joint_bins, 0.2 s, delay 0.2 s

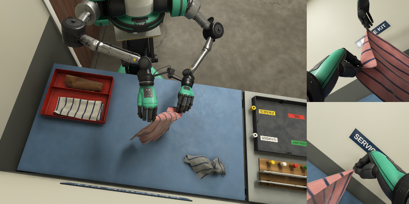R joints 119 23 -104 84 48 -66 80, 666 -51 1260, 51 -6 -86, 85 -8 52, 0, tips 14 46 123, 22 51 126, 4 49 125, -13 47 122, -27 49 109. L joints 38 52 -55 106 -73 -26 128, 595 120 1074, 83 -38 -41, -37 17 -91, 0, tips 15 -43 124, 24 -53 126, 5 -52 126, -12 -47 121, -27 -49 109. Torso joints 326. Base. Camera 896 -146 2083, -34 13 -93, 19 98 7

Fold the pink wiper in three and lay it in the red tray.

121 133 127 130 127 139 124 0 128 128 128 128 128 128 128 128 128 128 128 128 128 128 128 134 128 121 122 147 136 114 0 128 128 128 128 128 128 128 128 128 128 128 128 128 128 128 128 128 128 128
